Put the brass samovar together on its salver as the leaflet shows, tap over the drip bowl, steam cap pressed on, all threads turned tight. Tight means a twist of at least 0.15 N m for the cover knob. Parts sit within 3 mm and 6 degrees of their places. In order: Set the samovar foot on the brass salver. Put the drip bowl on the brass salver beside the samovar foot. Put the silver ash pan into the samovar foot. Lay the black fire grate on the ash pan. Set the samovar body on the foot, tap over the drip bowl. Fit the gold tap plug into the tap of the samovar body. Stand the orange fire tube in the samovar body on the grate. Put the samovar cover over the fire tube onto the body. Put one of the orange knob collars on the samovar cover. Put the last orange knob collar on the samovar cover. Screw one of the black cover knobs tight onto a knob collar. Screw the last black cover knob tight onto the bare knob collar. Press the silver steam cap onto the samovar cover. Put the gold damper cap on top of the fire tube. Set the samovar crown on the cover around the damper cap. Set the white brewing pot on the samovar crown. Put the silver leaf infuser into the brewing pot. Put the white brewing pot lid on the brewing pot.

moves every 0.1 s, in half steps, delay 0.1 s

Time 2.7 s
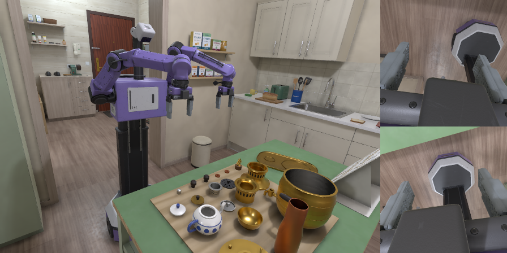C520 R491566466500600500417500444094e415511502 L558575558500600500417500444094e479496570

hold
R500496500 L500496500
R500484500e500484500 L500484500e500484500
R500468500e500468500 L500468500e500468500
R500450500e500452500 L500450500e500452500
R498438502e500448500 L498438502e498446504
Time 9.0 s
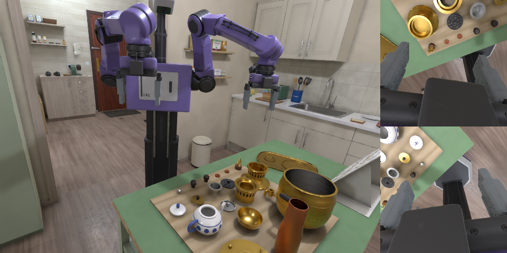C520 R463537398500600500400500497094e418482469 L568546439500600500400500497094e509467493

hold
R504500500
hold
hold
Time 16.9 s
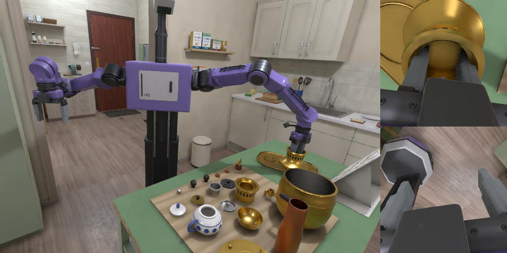C520 R356576456500600500400500497094e331554529 L650616489499600501410499456041e582517483

L570520579500466498500
L546534555498478498500
L528538534498488498500
L513532517
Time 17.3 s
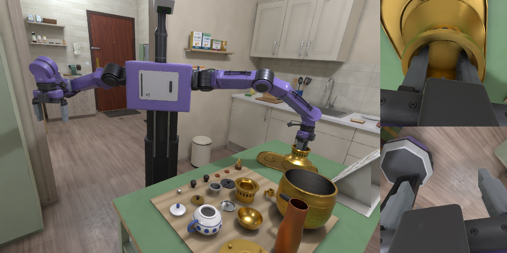C520 R356576456500600500400500497094e331554529 L662621502499600500420499440041e589526494

L506520506500498498500
L500508502
hold
hold
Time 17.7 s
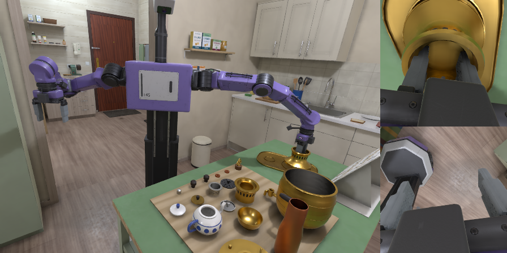C520 R356576456500600500400500497094e331554529 L663625503500600500421500439041e590529496

hold
L498506498
L496514498
L494522498
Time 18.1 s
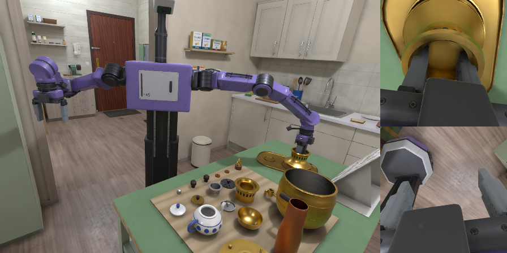C520 R356576456500600500400500497094e331554529 L663626503500600500421500439041e590530496

L496522500
L498516500
L498510500
L500504500
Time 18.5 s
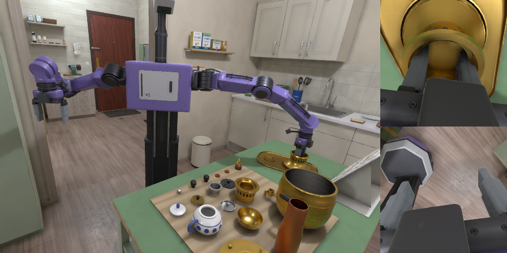C520 R356576456500600500400500497094e331554529 L663630503500600500421500439041e591532497

hold
L500500500
hold
hold
hold
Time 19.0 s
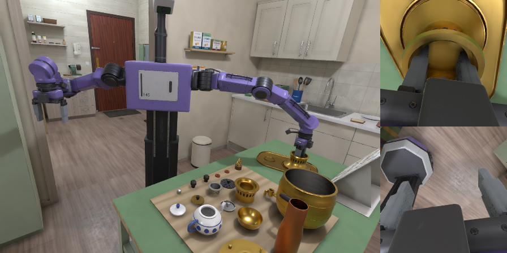C520 R356577456500600500400500497094e331554529 L663631503500600500421500439041e591533497

L500500502500500500496
hold
hold
hold
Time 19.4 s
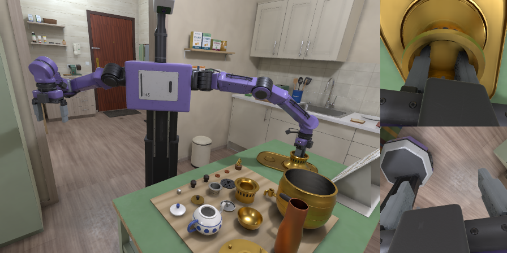C520 R356577456500600500400500497094e331554529 L663631503500600500421500439037e591533497

L500500500500500500489
hold
hold
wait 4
Le502490506
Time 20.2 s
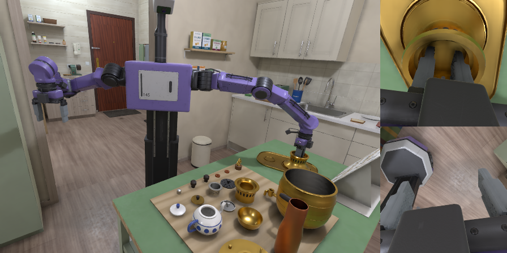C520 R356577456500600500400500497094e331554529 L663631503500600500421500439026e591533497

L500498500e507486515
Le508482523
Le506480527
hold
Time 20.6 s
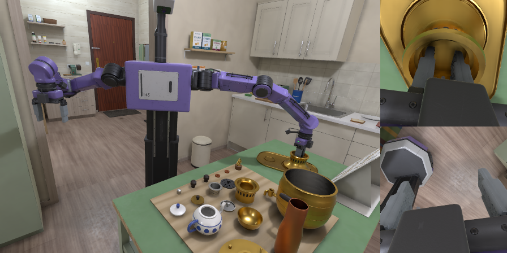C520 R356577456500600500400500497094e331554529 L663631503500600500421500439026e592531500

hold
hold
hold
hold
L500484500
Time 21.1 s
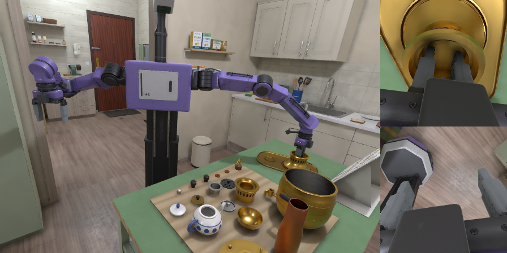C520 R356577456500600500400500497094e331554529 L663631503500600500421500439026e592530501

L498462500
L498428496
L495402492
L484398469500506500500
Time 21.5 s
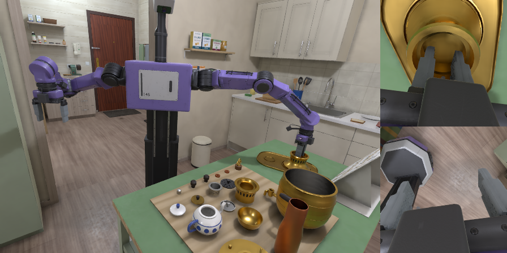C520 R356577456500600500400500497094e331554529 L663621502500600500421500439026e591522498

L470408442500514500500
L454434410500526500500
L444454392500536500540
L434468383500542500540
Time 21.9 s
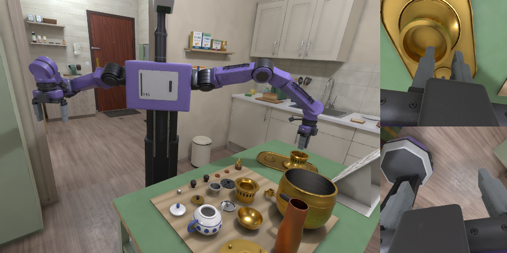C520 R356577456500600500400500497094e331554529 L656608490501600500414500449026e584510489

L430470381502542500540
L426472382502542500540
L424472384502542502540e440468448
R500500500 L422472386500542502538e439470454
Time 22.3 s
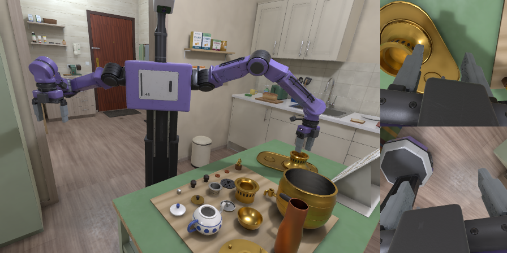C520 R356577456500600500400500497094e331554529 L642602467501600500403501475066e574502480

L420472386500542502500e439472457
L418472390500542502500e438470463
L416472392500542500500e438472465
L413472395500542500500e438474469
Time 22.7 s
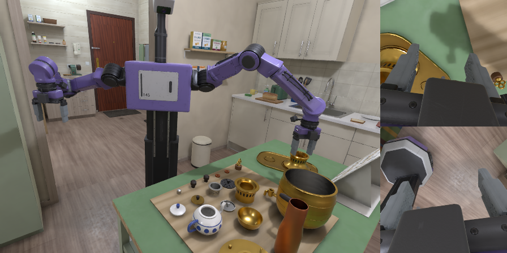C520 R356577456500600500400500497094e331554529 L630598451501600500400501497094e563497473

L411472395500542500500e438478471
L409474397500542502500e440484474
L407480399500542502500
L405488401500542502500
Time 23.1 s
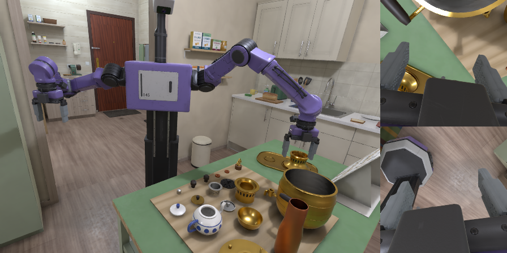C520 R356577456500600500400500497094e331554529 L614594433501600500402501522094e552494468

L401494403500542500500
L399498404500542500500
L396500408500542500500
L394500410500542502500e448510476
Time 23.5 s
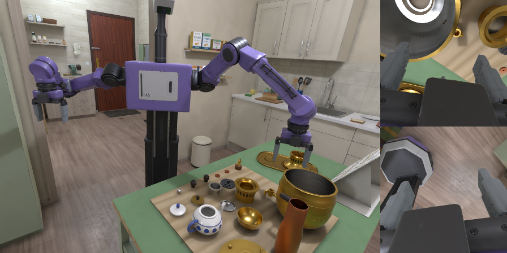C520 R356577456500600500400500497094e331554529 L597593417501600500411501546094e543494464

L392502412500542502500
L392514416500542502500
L391528420498542500500
L395546424498540500500
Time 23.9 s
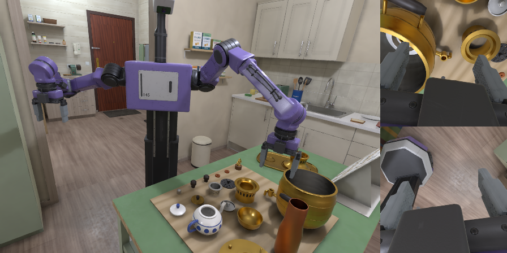C520 R356577456500600500400500497094e331554529 L578595402500600500425500566094e534497460

L401560431498536500500
L420582446500526500500e474566468
L445600462500516502500e484578469
L471608480
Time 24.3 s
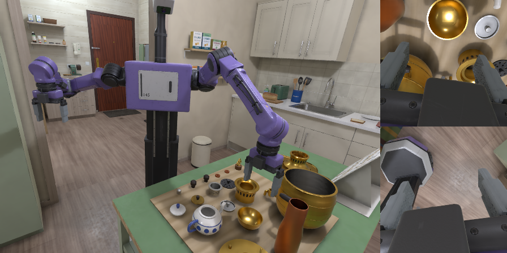C520 R355577456500600500400500497094e331554529 L563607392501600500438500579094e529507455

L489604491
L500586500498500500500
L502566502
L502544502
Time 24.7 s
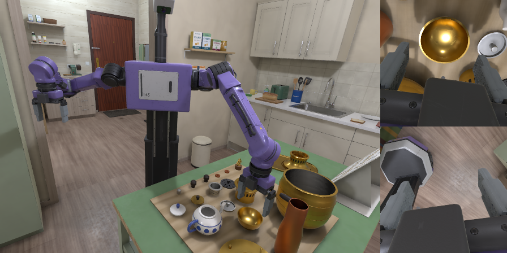C520 R356577456500600500400500497094e331554529 L562623391500600500439500579094e531519452

L502528500
L502514500
hold
hold
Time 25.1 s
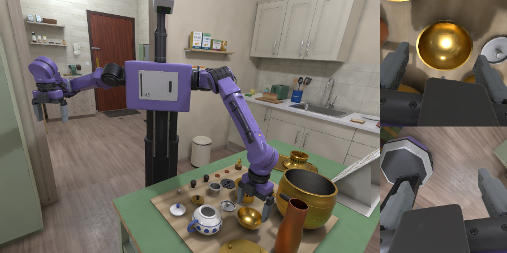C520 R356577456500600500400500497094e331554529 L562627391500600500439500579094e531521451

hold
Le488506497
L500500500e470514496
Le458524493
Le452528495
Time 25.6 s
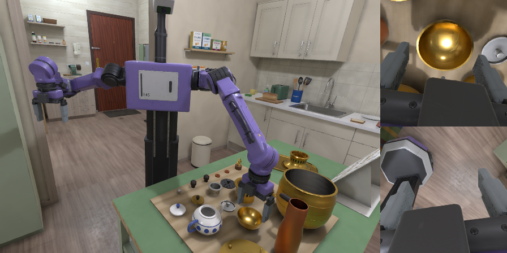C520 R356577456500600500400500497094e331554529 L562627391500600500439500579094e527523451

Le450534496
Le450542496
Le452544499
Le460548503
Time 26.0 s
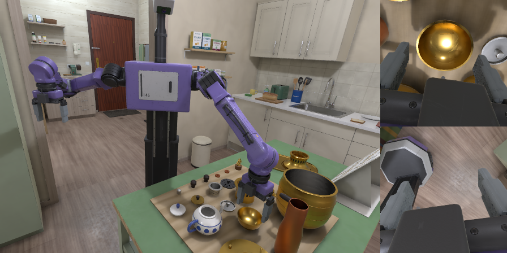C520 R356577456500600500400500497094e331554529 L562627391500600500439500579094e519530450

Le464548503
Le468550506
hold
hold
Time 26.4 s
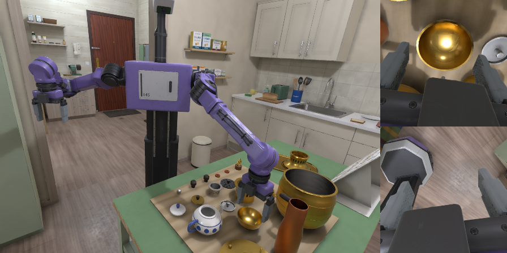C520 R356577456500600500400500497094e331554529 L562627391500600500439500579094e513538451

Le494512502
hold
hold
hold
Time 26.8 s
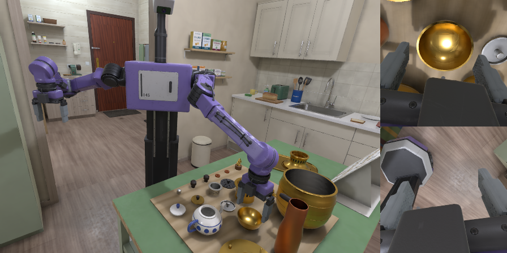C520 R356577456500600500400500497094e331554529 L562627391500600500439500579094e513539451

L500514502
L500528504
L498542504
L498542502
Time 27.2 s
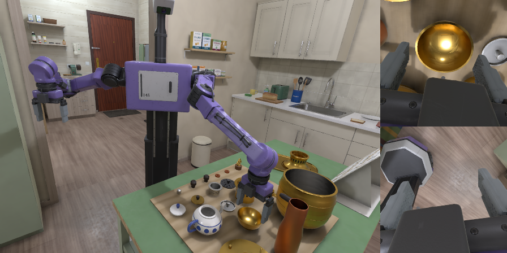C520 R356577456500600500400500497094e331554529 L562630392500600500439500579094e513541451

L498536502
L500526500
hold
hold
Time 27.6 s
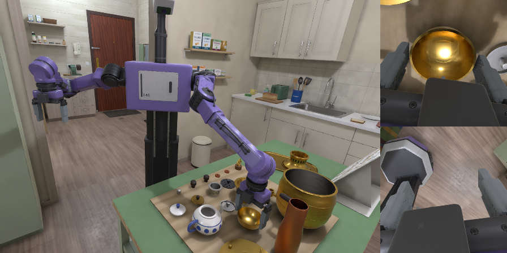C520 R356577456500600500400500497094e331554529 L562636392500600500439500579094e515544452

hold
L500500500500500502476
hold
hold
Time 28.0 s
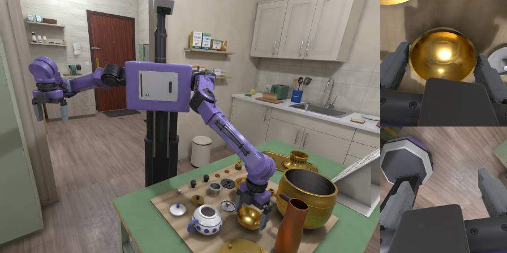C520 R356577456500600500400500497094e331554529 L562636392500600500439500579089e516544452

hold
L500498500
L500482500
L500462500
L500426500
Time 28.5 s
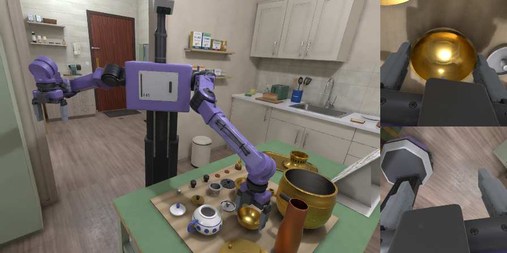C520 R356577455500600500400500497094e331554529 L562635392499600500439500579089e515542451

L500398502e470442498
L502374502e466430502
L503366508e468424506
L518376529502492500500
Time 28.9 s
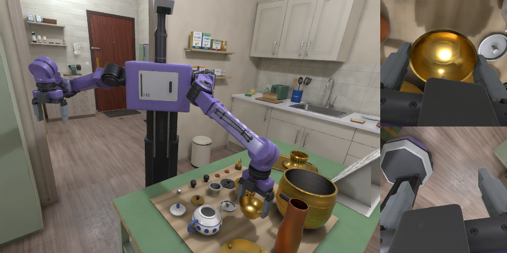C520 R356577456500600500400500497094e331554529 L562618392500600499439500579089e509531451

L536396557502480500500e481416511
L554420584502468500500e495408514
L563438603500460500500e511402515
L568450613502456500500e525400520
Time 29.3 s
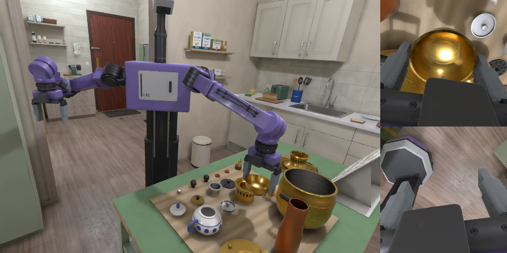C520 R356577455500600500400500497094e331554529 L568600401500600499430501571089e507516453

L570458617502454500500e536406523
L572472619502452500500
L571488621502452500500
L571510621502452500500
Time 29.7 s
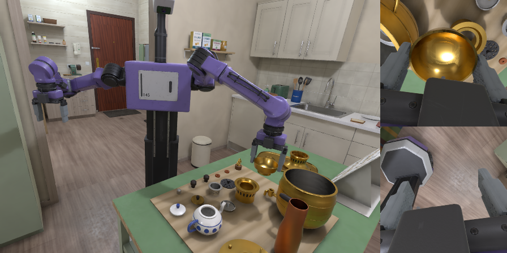C520 R356577456500600500400500497094e331554529 L582594423500600499412500547089e513503457

L572528617502452500500e546496497
L572542615500452500500e555510492
L570548613500452500500e561520490
L568550613500454500500
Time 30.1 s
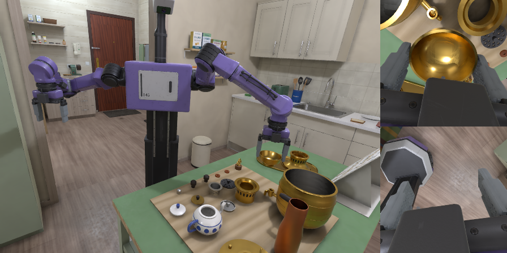C520 R356577456500600500400500497094e331554529 L594600443500600499402500520089e522503456

L568550613500454500500
L568550613500454500500e584524502
L568550613502452500500e588532504
L568550613502452498500e591534511
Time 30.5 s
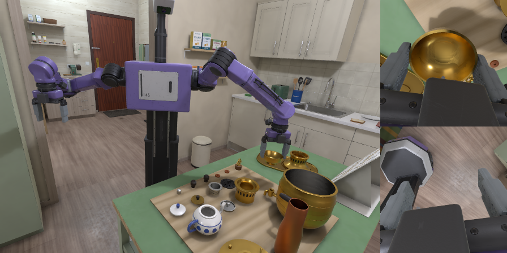C520 R356577456500600500400500497094e331554529 L604607460499600499400499496089e537507456

L568550613502454498500e595536517
L568550613500454498500e596536525
L568548611500456500500e596542531
L563544605500460500500e592542537
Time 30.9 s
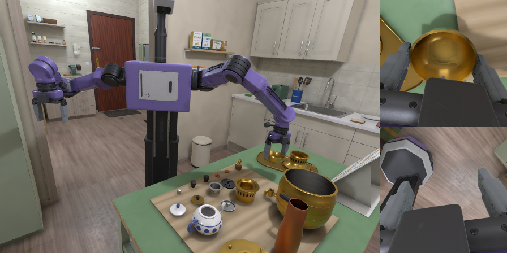C520 R356577456500600500400500497094e331554529 L616616479500600500405500468089e553513459

L556538592500470500500e578540536
L541528569500480498500e556526530
L527518546
L512508523
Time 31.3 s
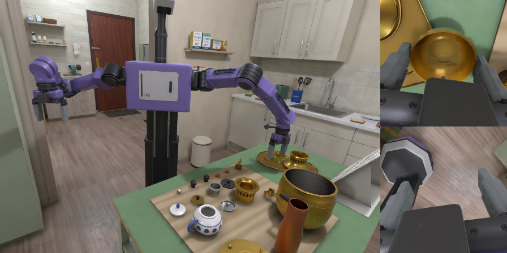C520 R356576456500600500400500497094e331554529 L625623494499600500412499452089e565519465

hold
hold
L500500500
hold
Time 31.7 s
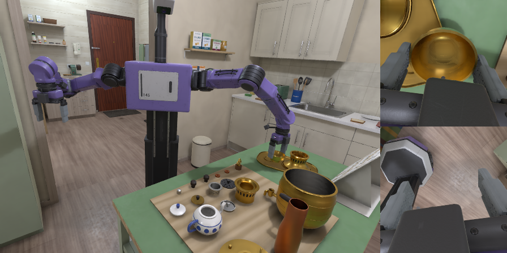C520 R356577456500600500400500497094e331554529 L626624496500600500412500452089e566519466

B500500501
B500500511
B500500529
R502500498 L500498502 B500500546
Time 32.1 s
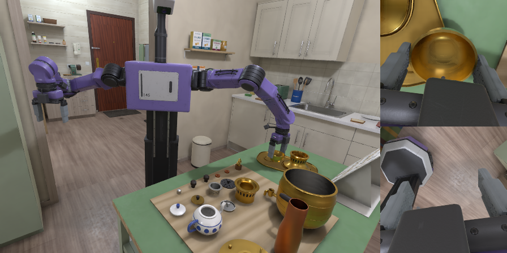C520 R358577452500600500400500494094e332554525 L628624501500600500414500449089e568519469

L502500504 B500500553
B500500547
B500500531
L498498498
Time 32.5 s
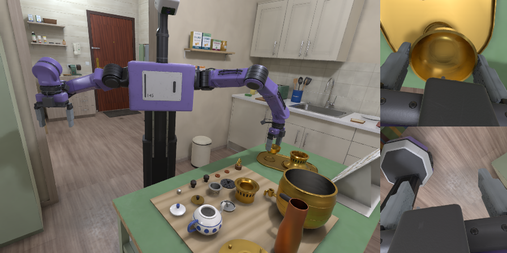C520 R371576440500600500402500481094e334554508 L632624523500600500421499438089e576519484

R492502501 L496496496
hold
hold
hold
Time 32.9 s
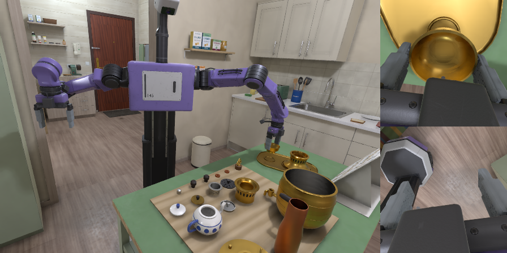C520 R370577440500600500402500481094e334554508 L631624523500600500421500438089e576519483

hold
hold
hold
L498506498
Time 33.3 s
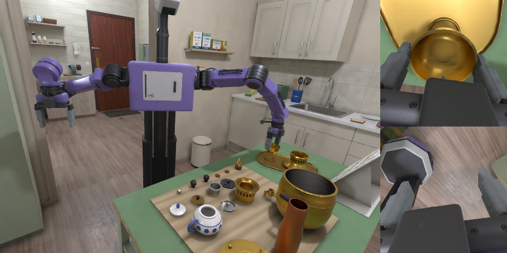C520 R370577440500600500402500481094e334554508 L631624523500600500421500438089e576519483

L498516498
L500520498
L500518498
hold
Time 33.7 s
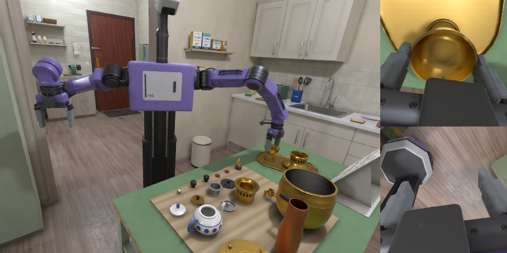C520 R370577440500600500402500481094e334554508 L631627523500600500421500438089e577521484

hold
hold
L500514500
L502528500
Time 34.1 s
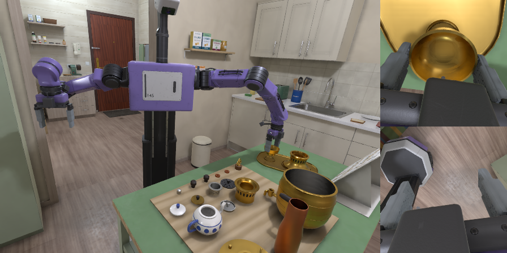C520 R370577440500600500402500481094e334554508 L631628523500600500421500438089e577521484

L502542502
L502544502502500498500
L500538500e506528502
L500526500e504526500
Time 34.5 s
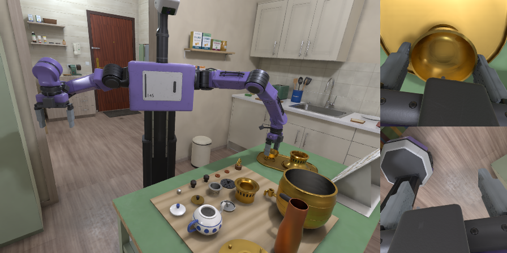C520 R370576440500600500402500481094e334554508 L631635523500600501421501438089e579526485

L498514498
hold
hold
hold
